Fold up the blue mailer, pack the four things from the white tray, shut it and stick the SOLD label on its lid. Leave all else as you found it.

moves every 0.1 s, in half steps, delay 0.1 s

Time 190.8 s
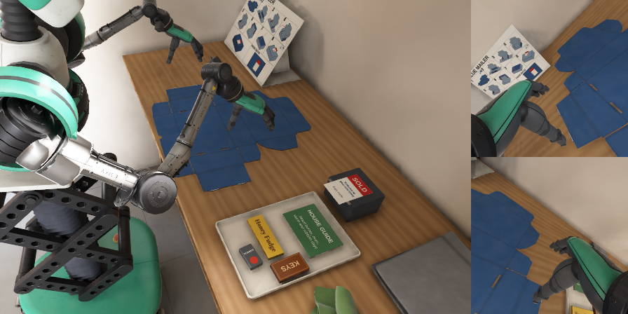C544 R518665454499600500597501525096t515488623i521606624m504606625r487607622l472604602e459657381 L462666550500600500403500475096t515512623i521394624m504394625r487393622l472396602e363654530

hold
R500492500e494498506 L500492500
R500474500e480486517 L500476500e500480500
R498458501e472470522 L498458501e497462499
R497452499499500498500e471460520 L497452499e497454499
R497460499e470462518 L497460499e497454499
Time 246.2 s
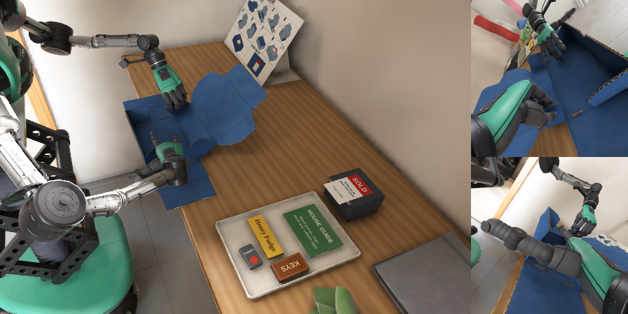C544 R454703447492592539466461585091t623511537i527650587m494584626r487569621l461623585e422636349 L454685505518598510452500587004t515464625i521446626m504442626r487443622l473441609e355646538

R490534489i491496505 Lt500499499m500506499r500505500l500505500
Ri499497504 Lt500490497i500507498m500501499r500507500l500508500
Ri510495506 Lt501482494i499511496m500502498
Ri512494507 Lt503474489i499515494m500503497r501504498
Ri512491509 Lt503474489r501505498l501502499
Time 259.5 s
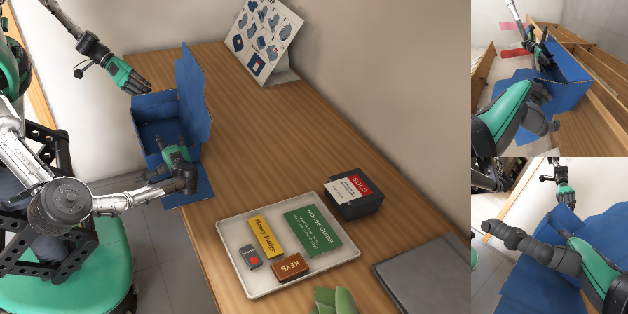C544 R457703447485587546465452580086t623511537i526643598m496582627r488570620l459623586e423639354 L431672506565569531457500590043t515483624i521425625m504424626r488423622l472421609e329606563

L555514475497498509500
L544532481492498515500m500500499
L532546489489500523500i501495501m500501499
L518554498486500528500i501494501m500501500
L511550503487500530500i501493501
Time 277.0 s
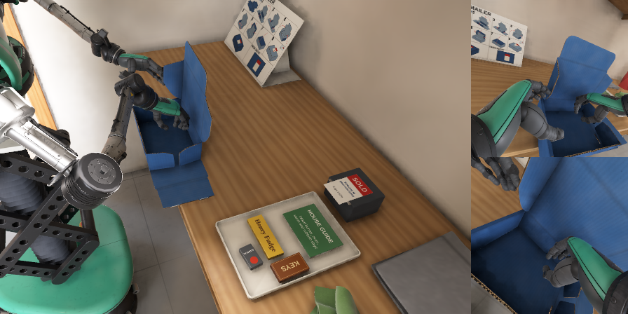C544 R455682471500600500584500555014t518545618i520568624m504580624r488587622l473589609e433639371 L436665507543553427411510455083t515502624i521404625m504404625r487403621l473404607e324609562

Rt497474507i500509502m500498501r500489500l500490500 L500502500
Rt499489501i500504500m500497500r500492500l500494500
Rt500496500
hold
R499502504500502500500 L499496498500498500500
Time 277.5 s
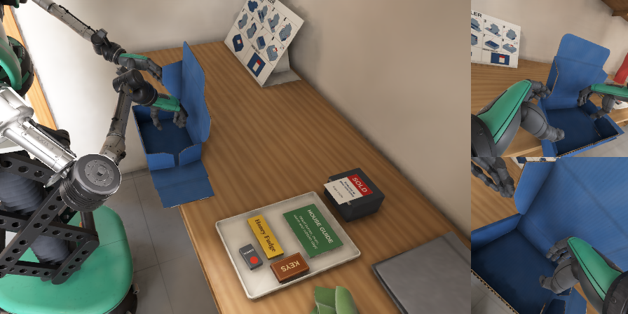C544 R455678469500600501582500557042t515519624i521576625m504576625r488576622l473579609e433637368 L436666507540555427409512460084t515502624i521404625m504404625r487403621l472403606e323610561

R497510511498504501500 L501494496498494501500
R499504504498502501500 L499496496498496501500
R503484484501494497500 L496500499504508499500
R504468469503486497500 L491502499508516497500
R504468463505482496500 L491504499509520497500
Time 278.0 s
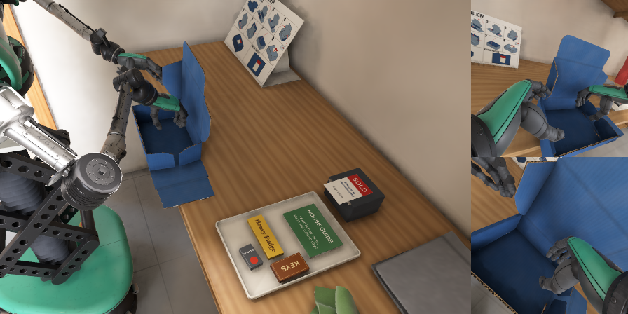C544 R455678469500600501582499557044t515517624i521576625m504577625r488576622l473579609e433637368 L435665507540555427409513460084t515502624i521404625m504404625r487403621l472403606e323609562

R507476451508476493500 L489504499513524496500
R507488439508470491500 L484506501515528495500
R508492430509466491500 L484504501517530494500
R508492430509466491500 L485504499517532494500
R507494432508468485500 L485504501517532494500
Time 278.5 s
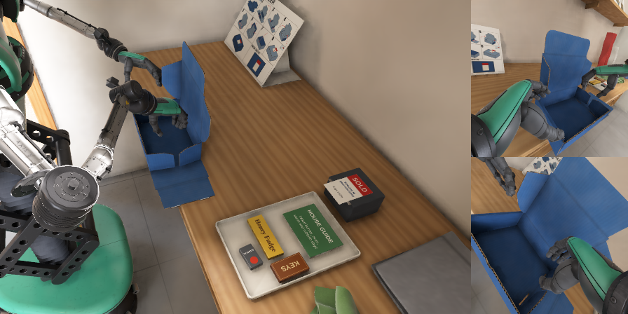C544 R457672455507599508565490575044t515517624i521576625m504577625r488576622l473579609e428625347 L431667506525563427403520484084t515502624i521404625m504404625r487403621l472403606e318617558

R506500435506470479500 L485506499517532494500
R505506439502474474500 L486506496517530494500
R505512446499480471500 L487504494520528497500
R504516450498482469500 L496502482526516502500
R503516451498482467500 L504500467530500507500
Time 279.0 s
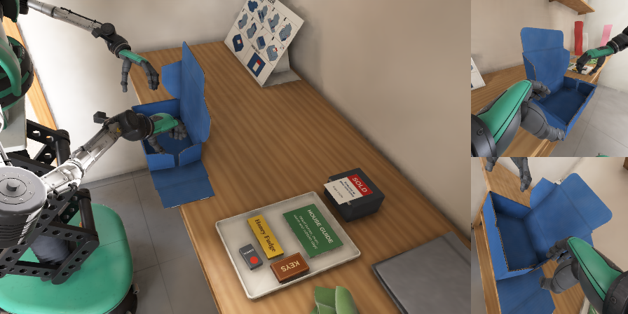C544 R459672438525596515540476589044t515517624i521576625m504577625r488576622l473579609e418608330 L426669506508575434405525517084t515502624i521404625m504404625r487403621l472403606e320619558

R501514453498482469500 L509498463530490507500
R502514455497484472500 L513496464528484508500
R503514457497486472500 L514498466524482509500
R504514461498486473500 L515498468523484507500
R502514461498486473500 L515498470523484507500
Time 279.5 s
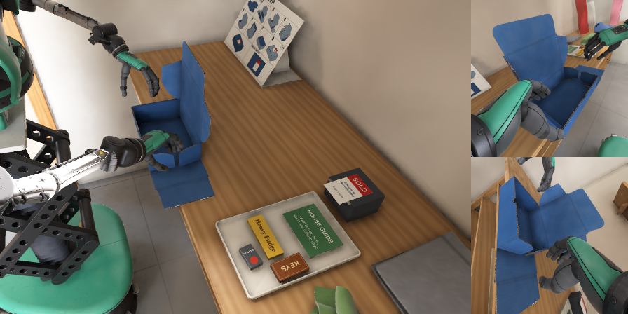C544 R461676425548585519517470594044t515517624i521576625m504577625r488576622l473579609e412597325 L429669498505590456402513514084t515502624i521404625m504404625r487403621l472403606e327618559

R499516460498486473500 L515498470523482507500
R496520457496484474500 L515498468525482506500
R480534454494482475500 L516500465526482508500
R460552448491482478500 L519500462528480510500
R445566449490482482500 L525504460530480509500
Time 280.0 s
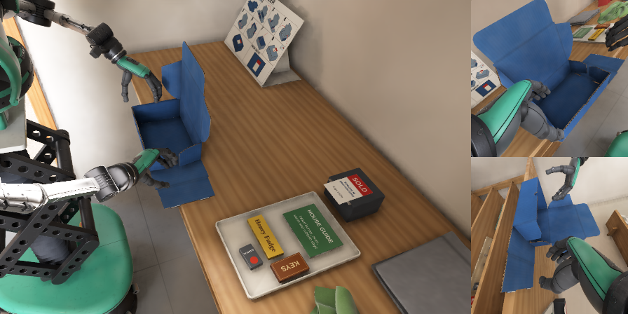C544 R460681414565572524496472596044t515517624i521576625m504577625r488576622l473579609e410592323 L433670490504597478400504499084t515502624i521404625m504404625r487403621l472403606e339630554

R439572451489482485500 L535512461530480509500
R448584465491488484500 L551530470521486508500
R465598482496494482500 L567552486512494504500
R478606497503496482500 L561576501
R484608503506498481500 L540592506
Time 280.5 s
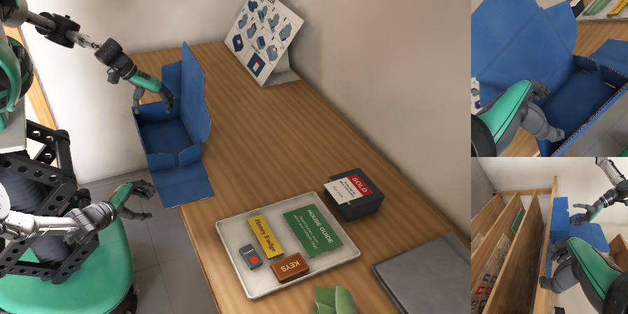C544 R446703403573563528480481596044t515517624i521576625m504577625r488576622l473579609e410603324 L444676483499600499401499484084t515502624i521404625m504404625r487403621l472403606e361640540

R504588511506500485500e501594534 L521594506
R537552522503502491500 L510580505
R564522527 L506564504e493510492
R571502529 L501548504e496506495
R556472522 L498530501
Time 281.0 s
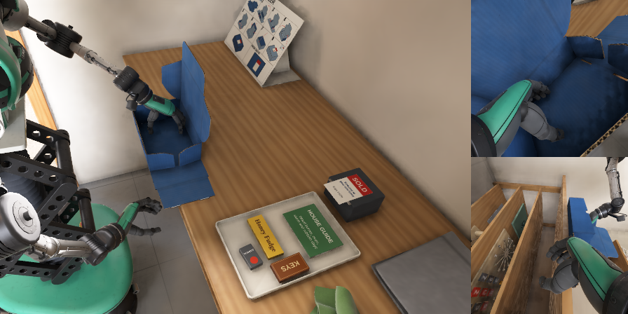C544 R452722408579553531477479595044t515517624i521576625m504577625r488576622l473579609e410625332 L451698484499600500401499485084t515502624i521404625m504404625r487403621l472403606e361645535

R527442510499500503500 L494524500
R509422503497500505500 Lm500498501
R505418503 Lm500497502
R502422512497498503500l499499500 Lt500500501
R496428527493496504500
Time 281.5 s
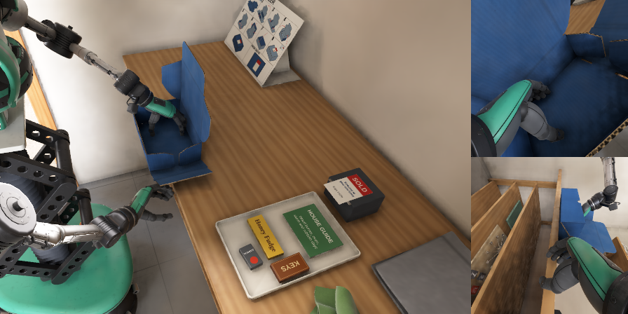C544 R459707410578555529478480595044t515517624i521576625m504577625r488576622l473579609e412614328 L452698484501600500401501484083t515503624i521404625m504405624r487403621l472403606e361645535

R491440543489494504500 Lm501496502
R490452554485490505500r500501499
R492460553485490505500l500501500 Lm501495502
R497464547487492504500r500501500
R501466542489492504500 Lm501494501
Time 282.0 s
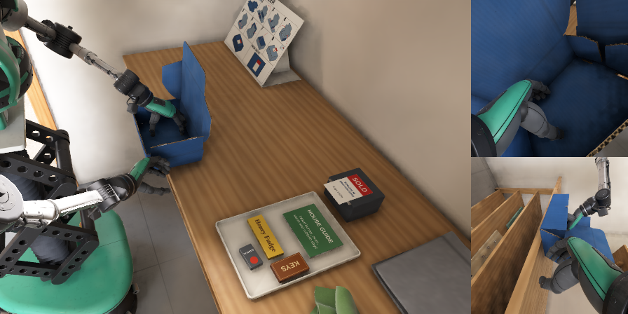C544 R457691421574561528472490596044t515517624i521576625m504576625r488577621l472578609e412605326 L452698484501600500401501484083t515502625i521404625m504406625r487403621l472403606e361645535

R504468539491492503500m499501500 Lt501501499
R507470534492494503500 Lm501493501
R508472531493494504500
R509470533493494504500 Lm502493501
R516462541493496504500
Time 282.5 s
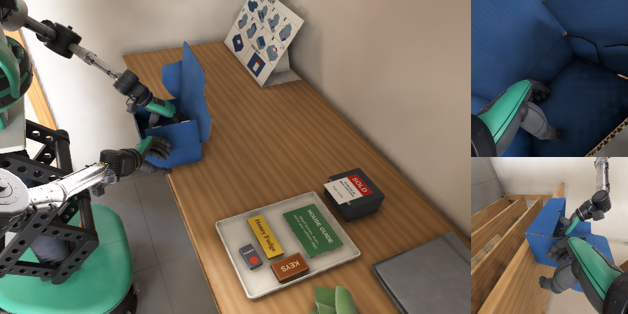C544 R458683430571566527466498594043t515517624i521576625m504575625r488577622l472579609e415605327 L452698484502600501401502484083t515502624i521404625m504405625r487403621l472403606e361645535

R520456548494498506500m500502501 Lm502492501
R522462554496500506500 Lt501502500
R521476556497500505500m500502500
R520494559496500508500 Lm501491501
R518514555495502510500i500504500e548518549
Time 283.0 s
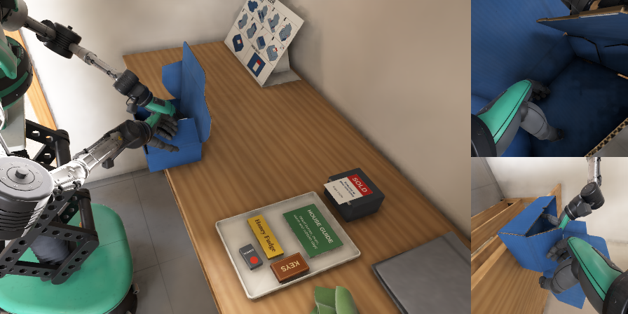C544 R462673443567569526464500593043t515517624i521573625m504577626r488577622l472579609e423606333 L452698484502600501401502484083t515502624i521404625m504405625r487403621l472403606e361645535

R518536542493502517500m500499500
R515552527489500525500i500506501
R510554511487500532500i500506501 Lt500503500
R509546503487502532500i501506501 Lm501490500
R506526500492502520500
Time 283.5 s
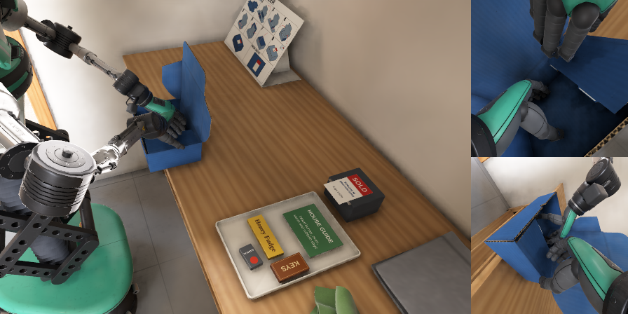C544 R465682453553582520464500593044t515517624i520576625m504576625r488577622l472579609e435607346 L452698484502600500401502484083t515502624i521404625m504405625r487403621l472403606e361645535

R504510499
Ri501499500
Ri501498500 Lm500491501
R502508499499500504500t500503500m500496500r500496500l500498500 Lm500492501
R504526499500498513500t500505500i500495500m500495500r500495500l500496500 Lt501504500m500493501
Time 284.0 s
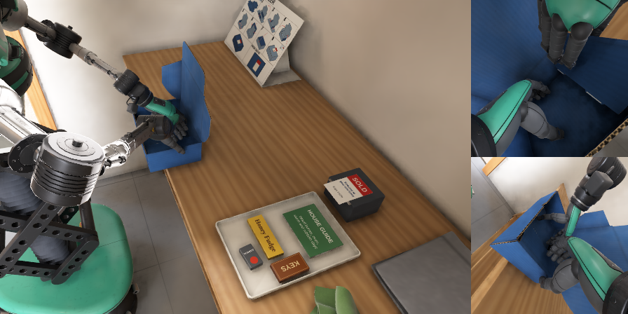C544 R465686452546587517464500593046t515517624i521580626m504576625r488577622l472579609e437606348 L452698484501600500401501484084t515502625i521404625m505402625r487403621l472403606e361645535

R509544497499498522500i500495500m500495500r500495500
R515548499497498524500t500499500i500500499m500495500r500495500l500496500 Lm500495501
R517542501497498524500t501506499i500497499m501498499l500496500 Lt500497500i500503500m500499500
R518536503497498524500 Lt500489501i500506501m500502500
R516526503499498522500l500498500 Lt501481501i500510501m500505500
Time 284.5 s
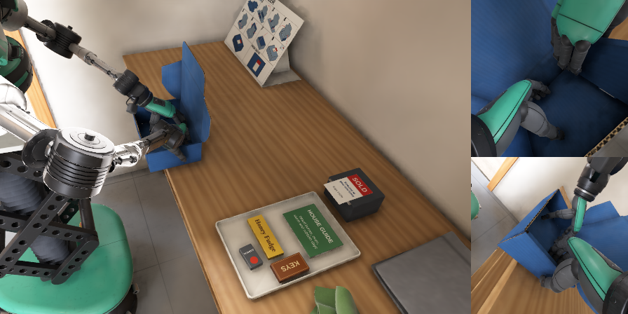C544 R466695452529594517463494593039t515520624i521577625m504571625r488570622l472574609e440608354 L452698484502600500401502484086t515504625i521404625m504401625r487403621l472403606e361645535

R509514501t500505499i500497500m500497500r500499500l500498500 Lt501479501m500506501
R506506500499500504500t500506499i500497500 Lt501483501i500506501
R504504499t500507499i500497500m500496500 Lt501488501i500503501m500505501
R504502499t501508499i500496500m500496500r500498500l500498500 Lt501493501i500500501
R504502499t501509499i500496500 Lt501496500i500499500m500503500
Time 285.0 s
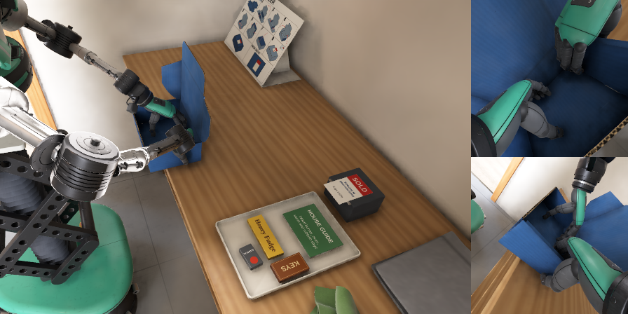C544 R467698452519597517463491592031t515525623i521572625m504570625r488569622l472571609e441612356 L452698483501600500401501485079t514499625i521409626m504402625r487403621l472403606e361645535

R504500499t501510498i500495499m500495499r500498500l500498500 Lt501498500i500498499
R503500497t501511498i500495499m500494499r500497500l500497500 Lt501499500i500497499m500501500
R506500498t501512497i500494499m500493498 Lt501500500
R505500496t501513497i500493499m500492498r500497499 Lt501500500i500496500m500501501
Rt501514496i500492498m500492497r500496499l500498500 Lt501501500
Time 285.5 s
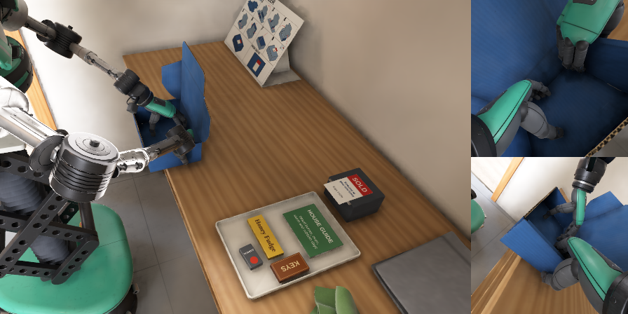C544 R468698451519597517463491592025t515529623i521569625m504568625r488567622l473567609e440612356 L452698483501600500401501485078t514499625i521409626m504403625r487403621l472403606e361645535

R505500496t501515496i500492498m500491497
Rt502516496i500491498m500490497r500496499
R506498494t502517495i499490498 Lt500501500i500499500
Rt502518495i499489498m500489497l500499500
Rt501518494i499487497m500488496r500495498l500498500
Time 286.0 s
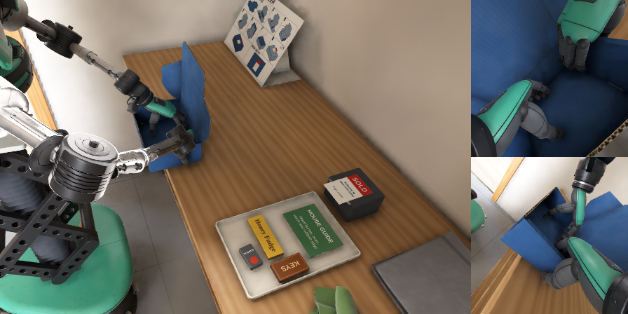C544 R468698451519597517462491592022t516531623i521569625m504568626r487566622l473565609e440612355 L452698484501600500401501485081t515500625i521405626m504404625r487403621l472403606e361645535

Rt502519493
R505500496t502521493i500486496m501487496l500498500 Lt500501500
Rt502522492i500487496m501488496r501496499l500498500
hold
R504498499t502523491i500488496m500488496l500498500
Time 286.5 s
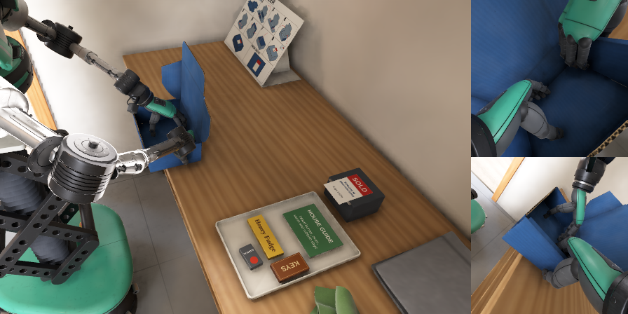C544 R468698450519597517462491592014t516534623i521564624m504563625r487563621l473563609e440612355 L452698484501600500401501485081t515500625i521404626m504404625r487403621l472403606e361645535

R502496499t502523490i499488496r500497499
R502496499t502524490i499488496m500489496l500498500
R501494502t502523490i499491497m500491497r500499500l500498500 Lt501501500
Rt502524489i500490497m501490496l500498500
Rt502526488i500488496m501489496r500499500l500497499
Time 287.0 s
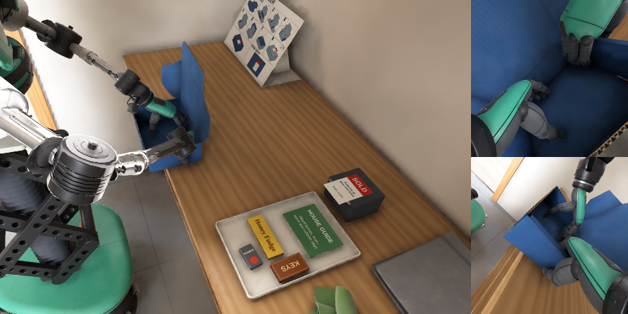C544 R469698449519597517463491592004t516539623i520558623m504558625r488561620l472560610e440612354 L452698484501600500401501485082t514501625i521404626m504405624r487403621l472403606e361645535

Rt503528486i500487495m501488495
Rt503529486i499487495m500488495r500498500l501497499
Rt503530485i499486495
R503496501508504491500t502526488i499489496m500490496l501498500
R504496501517506482500t501521491i500492497m501491496e485500475
R506494498522506476500t500517493i500495498m501492496
R508494497523506475500t500514495i500496499m501492496r500499500
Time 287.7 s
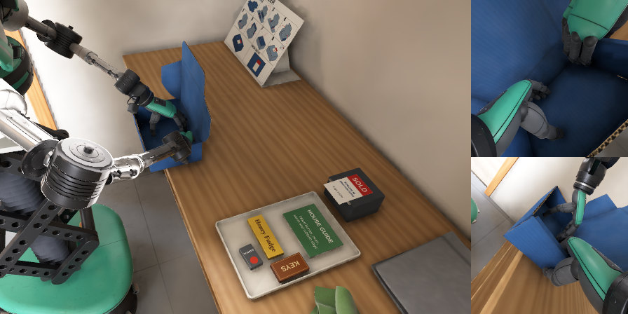C544 R469698450527593524464487592004t516538623i520557624m504558626r488560621l472561610e438612352 L452698484501600500401501485081t515501625i521404626m503404624r487403621l472403606e361645535

R508494497523506475500t499512496i500498499r500499500
R509494497525508475500t499511497i500499500m500493497
R509496497523508475500t498511497
R509502495520506477500t498511496i500501500m500494497
R511506494515506482500
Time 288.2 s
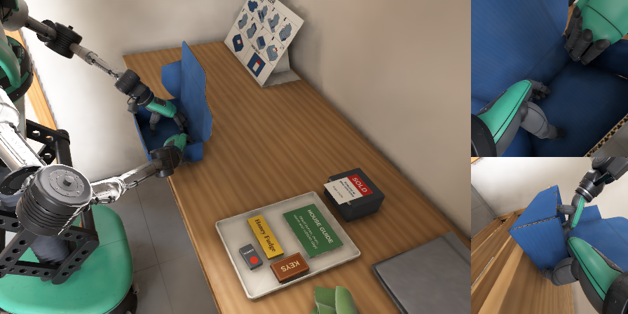C544 R470697450547579539464477590007t516536624i520557624m504558626r488561622l474564610e429622344 L452698484501600500401501484081t516500625i521404626m503403625r487403621l472403606e361645535

R508516493t498510496i500499499m500495497l498494498
R508522493i500498500
R508528493t500511497m500495498r500498499l498494499
R509528495i500499500l498495499
hold
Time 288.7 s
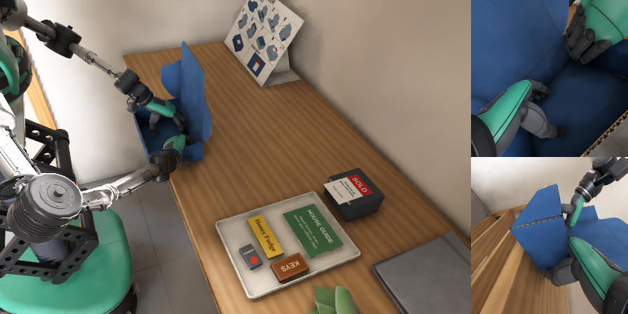C544 R471697450549577541465474590007t516536624i520557624m504559626r488563622l474566610e424626343 L452698484501600500401501485081t516499625i521404626m504402625r487403621l472403606e362645535

R507518496r500498499
R507506496
R508502497
hold
R506502500
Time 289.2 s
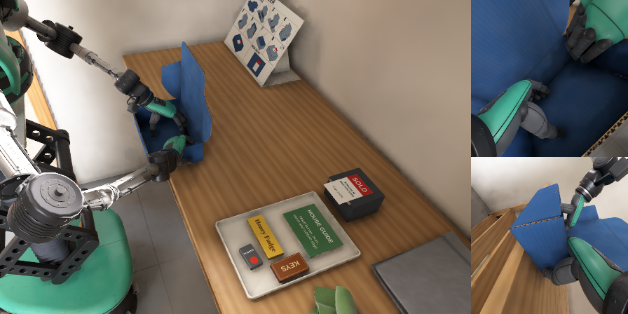C544 R471697450550577540465475590007t516537624i521558624m504559626r488563622l475566610e425625343 L452698483501600500401501485082t516500625i521404626m504402625r487403621l472403606e362645535

hold
Rt499508497m500495498r500498499l499496499
R506502498t499504499i500499500m500498499r500499500l499498500 L492528503
R506498498t499500500i500501500m500501500r500501500l499500500 L491530503
R504484499503498501500t500499500m500501500r500501500l499501500 L491534503
